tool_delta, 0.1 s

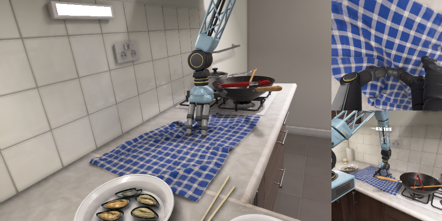R 119 362 847, -4 100 -7, -42 -8 -90, 0, tips 0 -12 158, 30 99 175, 0 7 160, -30 101 173. Camera 390, -4 31 95, 99 12 0

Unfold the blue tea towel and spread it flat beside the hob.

R493492480500500500500t500508495i500499500m500486492r500494503
